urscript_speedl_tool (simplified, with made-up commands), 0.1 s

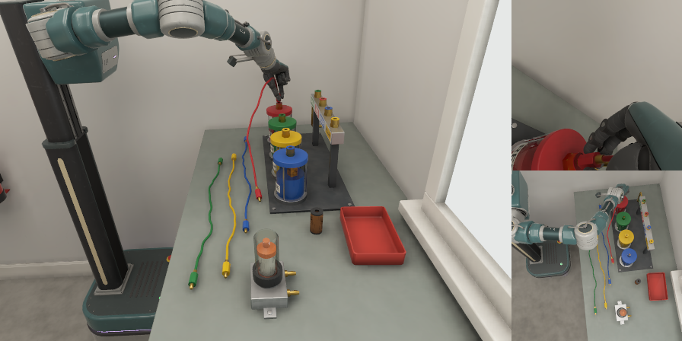R 62 372 1173, 29 96 -7, 24 0 97, 6, tips 14 33 124, 24 58 126, 6 50 125, -10 41 57, -22 41 52. Base. Camera 1356, -2 49 87, 100 5 0

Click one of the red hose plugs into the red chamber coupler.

speedl(in_tool([0.000, 0.000, 0.000, 0.00, 0.00, 0.00]), a=5)
rq_move(255)
set_thumb([0.000, 0.000, 0.000])
set_index([0.000, 0.000, 0.000])
set_middle([0.000, 0.000, 0.000])
set_ring([0.000, 0.000, 0.000])
set_little([0.000, 0.000, 0.000])
set_base([0.000, 0.000, 0.00])
